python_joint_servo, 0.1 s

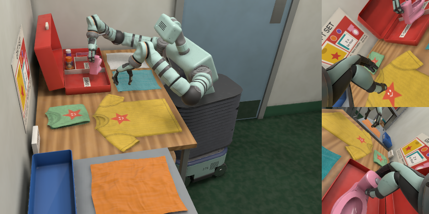R joints 110 58 -38 79 130 -107 21, 666 -139 930, 0 0 -100, 49 87 0, 30, tips 13 16 105, 17 58 105, 3 59 105. L joints 110 75 -39 100 123 -109 62, 619 205 953, 0 0 -100, -90 43 0, 45, tips 13 -11 105, 18 -68 105, 4 -69 105. Torso joints 31. Base. Camera 1082 1424 1671, -41 -73 -55, -89 44 7
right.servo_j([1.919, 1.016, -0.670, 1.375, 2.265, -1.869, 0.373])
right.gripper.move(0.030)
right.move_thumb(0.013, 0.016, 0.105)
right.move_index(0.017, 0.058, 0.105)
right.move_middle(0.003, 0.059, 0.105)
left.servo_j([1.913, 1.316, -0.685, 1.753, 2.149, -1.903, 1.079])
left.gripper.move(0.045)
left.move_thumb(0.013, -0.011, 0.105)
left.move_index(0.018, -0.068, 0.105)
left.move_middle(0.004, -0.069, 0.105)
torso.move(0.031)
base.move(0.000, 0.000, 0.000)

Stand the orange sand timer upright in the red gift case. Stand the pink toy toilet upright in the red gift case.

right.servo_j([1.907, 1.088, -0.681, 1.428, 2.215, -1.837, 0.480])
right.gripper.move(0.015)
right.move_thumb(0.014, 0.034, 0.101)
right.move_index(0.017, 0.047, 0.102)
right.move_middle(0.003, 0.053, 0.103)
left.move_thumb(0.013, -0.010, 0.104)
